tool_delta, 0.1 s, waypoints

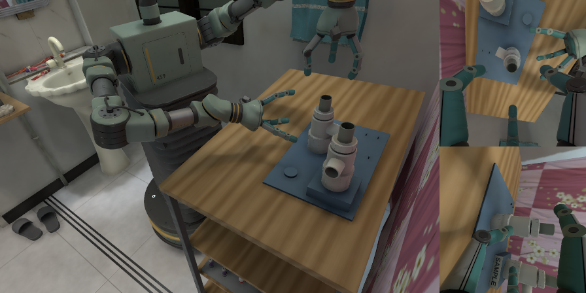R 156 494 722, 95 30 10, 31 -80 -52, 109, tips 0 -6 146, 71 41 146, -86 50 138. L 257 321 689, -1 100 1, -99 -1 -15, 103, tips 0 59 146, 52 -30 147, -52 -30 147. Base. Camera 1399, -7 63 78, 99 10 0

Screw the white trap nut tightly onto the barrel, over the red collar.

R501501498501501499501t500499501i500500500m500500500 L500500498501500499501t500500500i500499500m499500500 B500500500
